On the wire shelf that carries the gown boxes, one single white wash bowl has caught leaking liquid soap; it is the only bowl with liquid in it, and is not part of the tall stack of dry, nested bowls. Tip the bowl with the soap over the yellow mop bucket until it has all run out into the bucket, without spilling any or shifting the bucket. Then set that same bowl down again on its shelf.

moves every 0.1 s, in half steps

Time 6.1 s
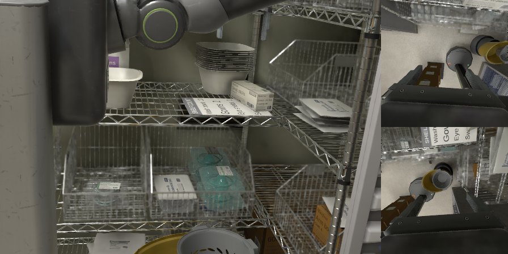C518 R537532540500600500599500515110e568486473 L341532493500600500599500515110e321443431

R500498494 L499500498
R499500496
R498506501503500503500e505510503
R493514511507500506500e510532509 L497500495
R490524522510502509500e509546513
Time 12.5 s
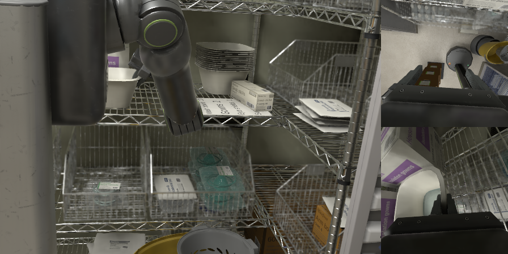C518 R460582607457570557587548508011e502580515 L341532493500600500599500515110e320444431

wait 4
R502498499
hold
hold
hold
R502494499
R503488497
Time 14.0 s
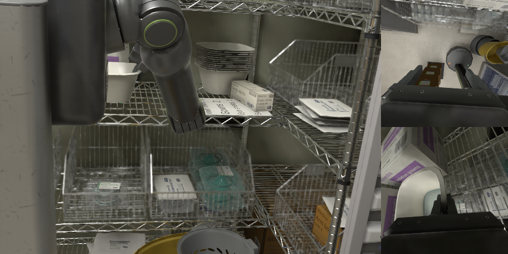C518 R460576604457570557588547508011e504579516 L341532493500600500599500515110e320444430

R502496484
hold
R501498496
hold
hold
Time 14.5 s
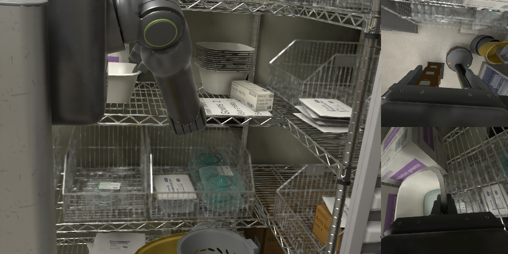C518 R460576603457570557588547508011e504579515 L341532493500600500599500515110e320444431

R503496488
R503496478500498502500
R505498462
R512498445500498502500
R518498426500496502500
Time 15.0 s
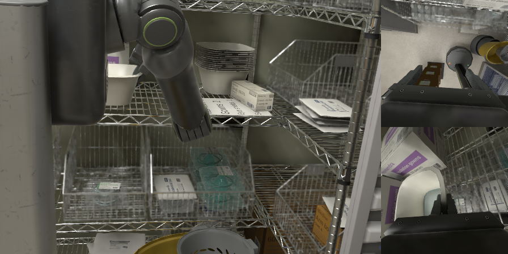C518 R462576593455570556587548509011e508582510 L341532493500600500599500515110e320444430

R522498411500494502500
R529500402500490502500
R535500400500484502500
R538506404500476502500
R538516413500472502500
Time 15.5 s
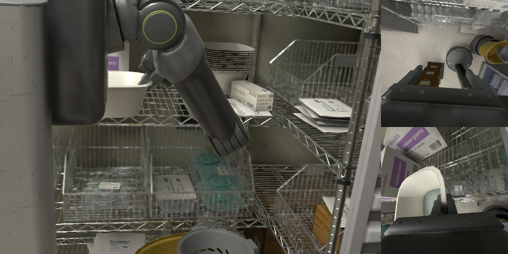C518 R470577567447570548584549522011e529583493 L341532493500600500599500515110e320444431

R535534426500468502500
R532550438500466502500
R527562449500468500500
R522570460502468499500
R516576467504468499500
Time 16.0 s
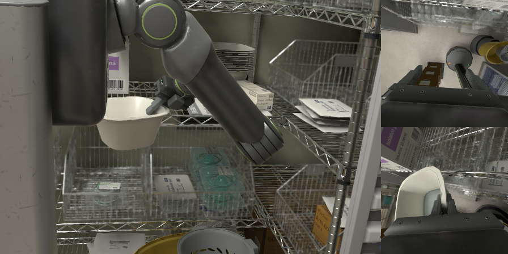C518 R478594552435570530573548548011e544579475 L341532493500600500599500515110e320443431

R513576472508470500500
R512576478510470500500
R510578484510468500500
R505578487512468501500
R502578490516470504500
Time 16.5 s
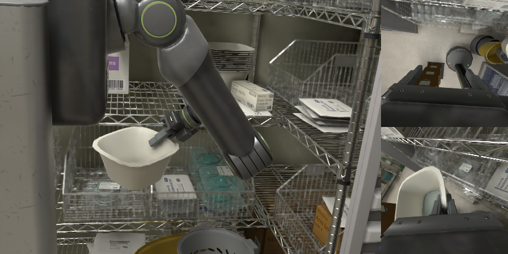C518 R480616548427566517555541573011e538585468 L341532493500600500599500515110e321443431

R502576492516472504500
R500572494517472504500
R499566498519472507500
R499560498520474509500
R501546496522478510500
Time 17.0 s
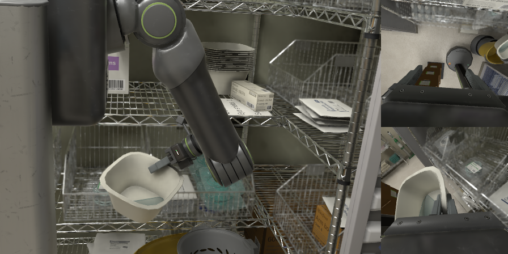C518 R480635547420559509531529591011e529591470 L341532493500600500599500515110e321443431

R501528496524484510500
R503508495522488510500
R504496493516492508500
R503490495511496507500
R503490495505500505500
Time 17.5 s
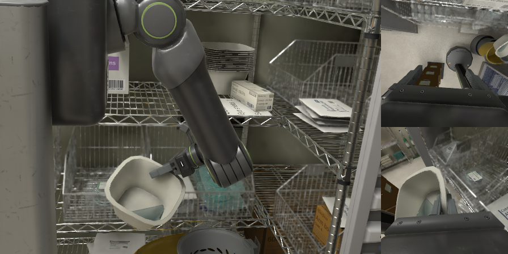C518 R481637546415551511521515597011e528591469 L341532493500600500599500515110e320443431

R501492496501500502500
hold
hold
hold
hold
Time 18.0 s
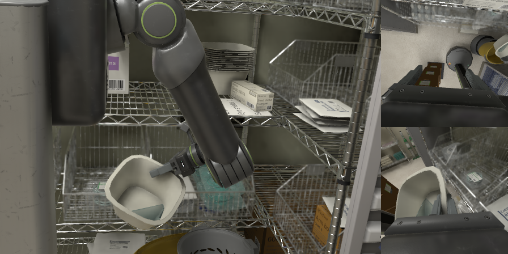C518 R481636546414550511521514597011e529591469 L341532493500600500599500515110e321443431

hold
R499498498
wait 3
R501494496502500500500
R501488494505500503500
R500480490513498507500
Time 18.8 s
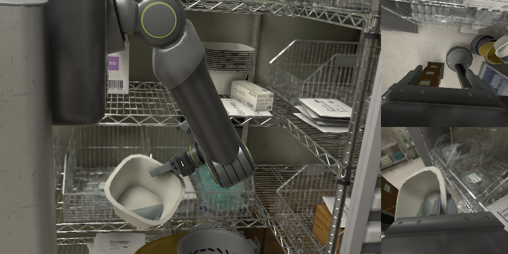C518 R481636546414550512521513597011e529591468 L341532493500600500599500515110e321443431

R501472486518496511500
R504466483521496516500
R505464479524496518500
R506466475527496517500
R509470473527496517500
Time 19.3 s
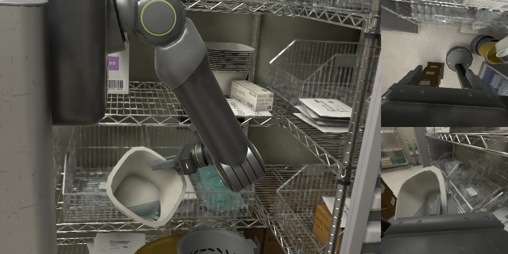C518 R482627541408534519518493598011e534589460 L341532493500600500599500515110e321443431

R509476473523496516500
R508480475519496515500
R510484478519496513500
R510486478517496513500
R510486476517496513500
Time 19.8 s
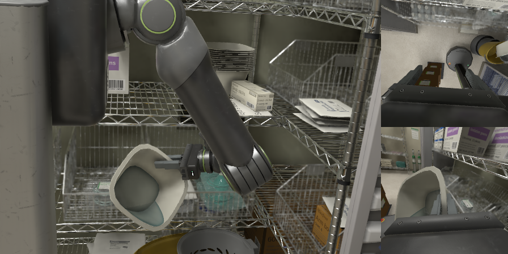C518 R485622535404517521516475595011e536587455 L341532493500600500599500515110e321443431

R512488476517496513500
R512490476517496513500
R513490474517496513500
R513490474517496515500
R513490474517496515500
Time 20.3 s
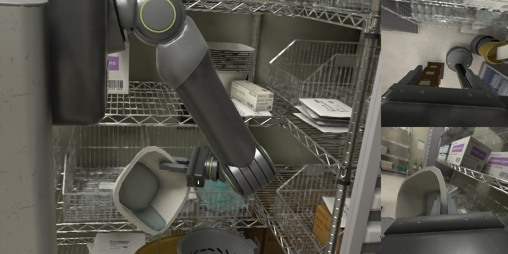C518 R488619529402502519517461590011e536587452 L341532493500600500599500515110e321443431

R515492473519496513500
R517492471519496515500
R518492469520496517500
R520492468521496516500
R519492472519496515500
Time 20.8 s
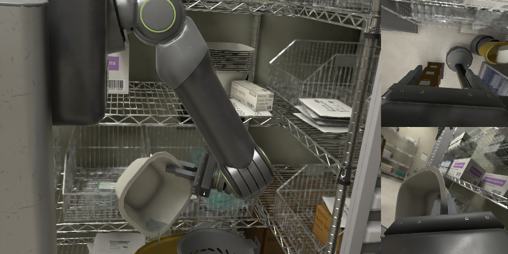C518 R493618522402486515520448583011e536588452 L341532493500600500599500515110e321443431

R514494477516496512500
R508496484510498509500
R507498489505498505500
R503498495
R499498496502500500500
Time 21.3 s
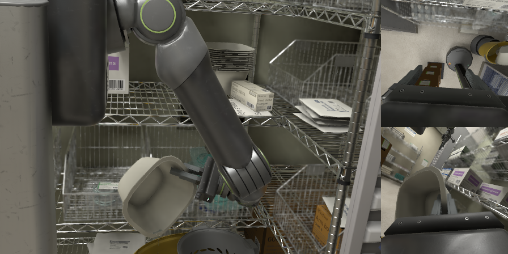C518 R496617517403476511523442578011e535588453 L341532493500600500599500515110e321443431

hold
hold
hold
hold
hold
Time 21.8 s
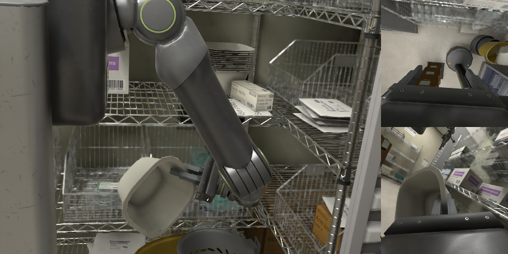C518 R496617517403476511523441577011e535588453 L341532493500600500599500515110e321443431

hold
R500498498
hold
hold
hold
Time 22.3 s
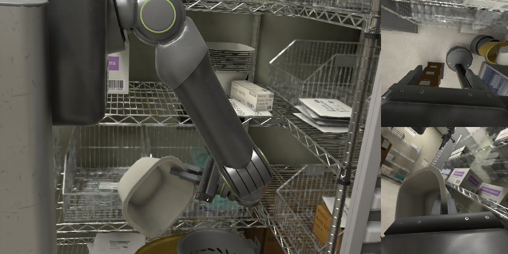C518 R496617517403476511523441577011e535588453 L341532493500600500599500515110e321443431

hold
hold
hold
hold
hold
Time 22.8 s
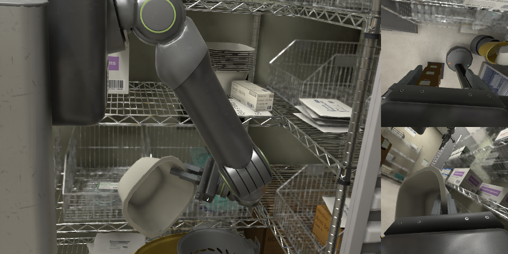C518 R496617517403476511523441577011e535588453 L341532493500600500599500515110e321443431

hold
hold
hold
hold
hold
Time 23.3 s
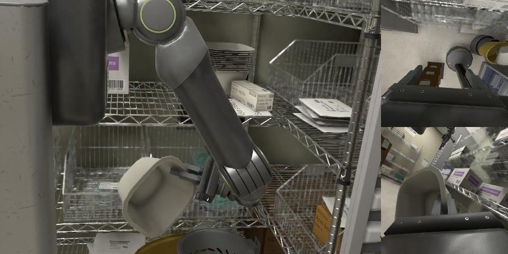C518 R496617517403476511523441577011e535588453 L341532493500600500599500515110e321443431

hold
hold
hold
hold
hold
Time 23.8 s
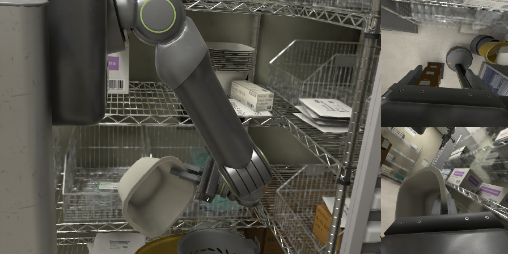C518 R496617517403476511523441577011e535588453 L341532493500600500599500515110e321443431

hold
hold
hold
hold
hold
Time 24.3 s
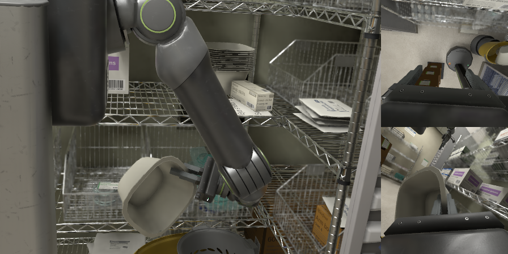C518 R496617517403476511523441577011e535588453 L341532493500600500599500515110e321443431

hold
hold
hold
hold
hold
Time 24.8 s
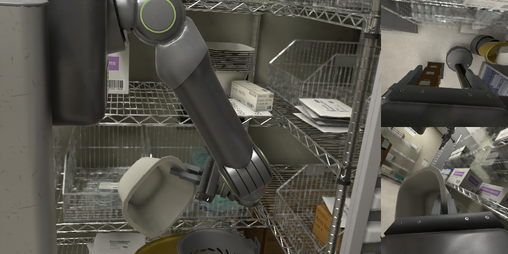C518 R496617517403476511523441577011e535588453 L341532493500600500599500515110e321443431

R497500503499502498500
R492500508493502494500
R486502515488502491500
R482504522483502487500
R478506530478504482500
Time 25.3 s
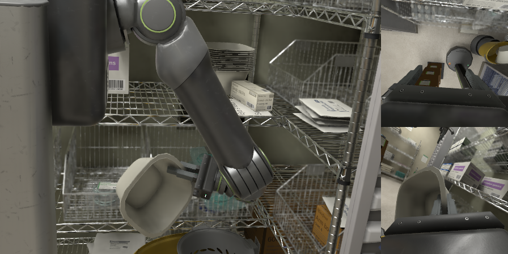C518 R493618521402484514521447582011e535588452 L341532493500600500599500515110e321443431

R474506537474506479500
R474508539472506479500
R474510539470506478500
R476512537470506478500
R481514536470506480500
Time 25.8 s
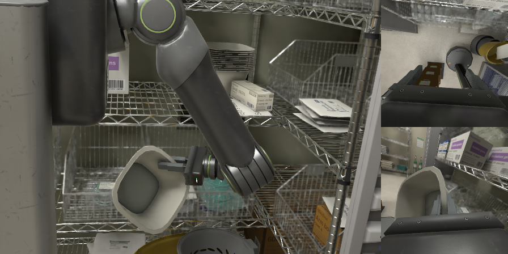C518 R486621532402509520516467593011e536587453 L341532493500600500599500515110e321443431

R482516533470506480500
R484518531470506480500
R486524530470506480500
R486528530468504480500
R489532526468504480500
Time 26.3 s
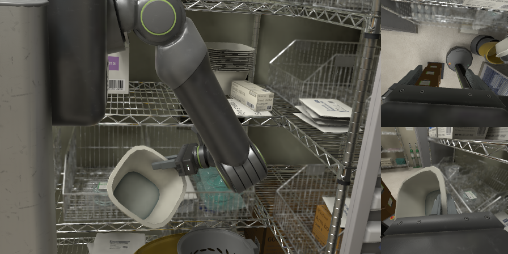C518 R482627541408533518517493598011e533589461 L341532493500600500599500515110e321443431

R492536523468506480500
R495540519469506482500
R496540516469506482500
R495526511469508482500
R496504507469512482500
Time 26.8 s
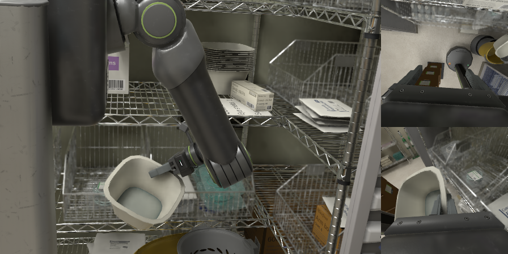C518 R480637547416554510524519595011e528591470 L341532493500600500599500515110e321443431

R498476501471518485500
R500452498474522489500
R502436499477524492500
R502428500479526495500
R500424502483530496500
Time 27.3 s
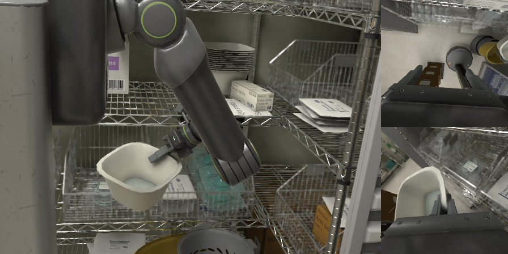C518 R480624548425565513546537581011e533588468 L341532493500600500599500515110e320443431

R497420503484530498500
R497418505484530500500
R496418507485530500500
R491418512487532501500
R487418517489532501500
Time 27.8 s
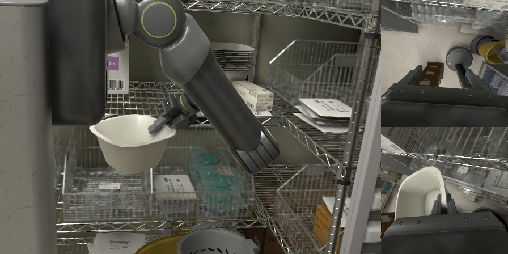C518 R479602550432569525567546558011e542581470 L341532493500600500599500515110e321443431

R484418523492532500500
R483422529494532500500
R479426536498532501500
R474432545500532502500
R469446558500534502500
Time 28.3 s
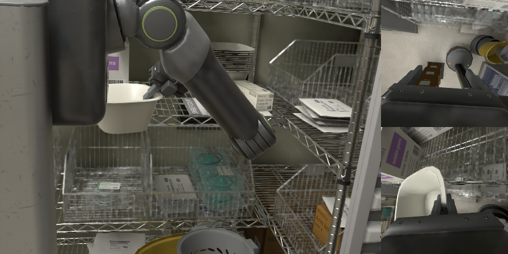C518 R474581560442570541581548532011e540579484 L341532493500600500599500515110e321443431

R464462569500532502500
R463480582500528500500
R463494592500526500500
R466498597500520500500
R470498598500512500500
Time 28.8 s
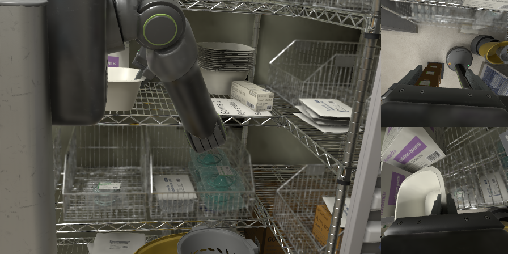C518 R464576584454570554587549510011e514584504 L341532493500600500599500515110e321443431

R479498594502506500500
R487500585502504500500
R493510568
R496518550
R501522527
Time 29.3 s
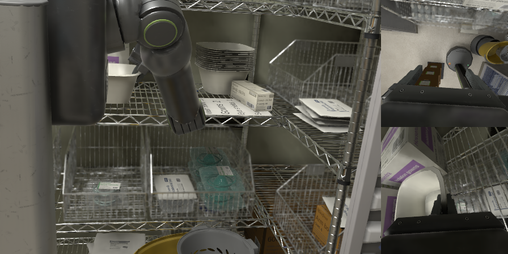C518 R459578606456570556587549507011e503579516 L341532493500600500599500515110e320444430

R504522507
R503518497
R501510496
hold
hold
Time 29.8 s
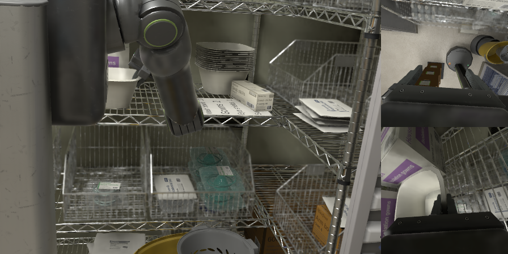C518 R460582607456570556587549507011e503580515 L341532493500600500599500515110e320444430

hold
R502502499500502500533
hold
hold
hold
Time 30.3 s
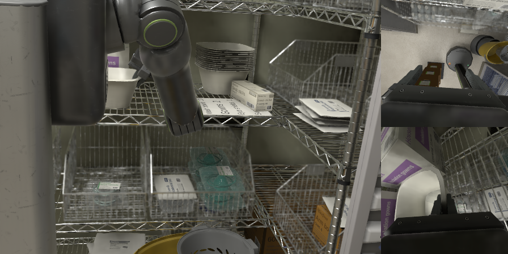C518 R460582607456570557587549507013e502580515 L341532493500600500599500515110e320444431

hold
hold
hold
hold
R503494497
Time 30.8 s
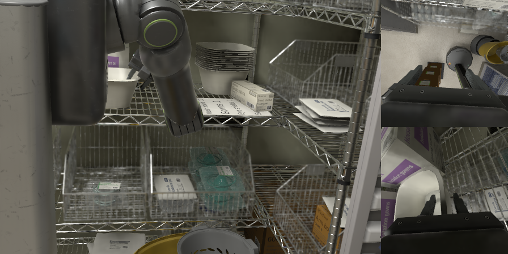C518 R460582607456570557587549507044e502580515 L341532493500600500599500515110e320444430

R506492493
R509484488
R513476481500498500500
R521466474501498502500
R527456467500498506500
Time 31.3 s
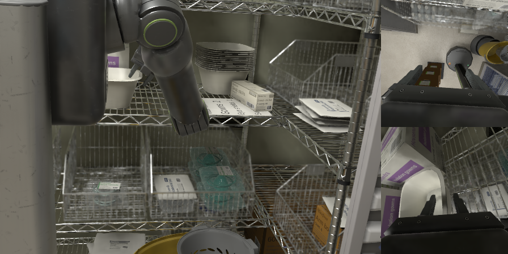C518 R463577603455569556587549507044e507579514 L341532493500600500599500515110e320444431

R535448459500498510500
R545444451499500514500
R553444443499500514500
R557450438
R555462437
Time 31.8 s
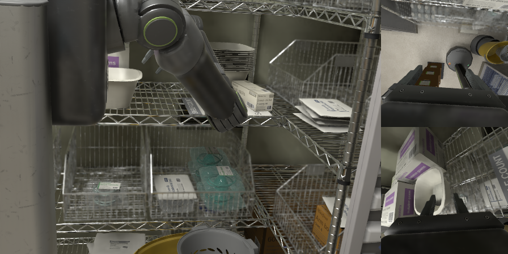C518 R475563589449565556581558507044e531571508 L341532493500600500599500515110e320444431

R545478443
R533488457
R522494470
R510498484
R504500493
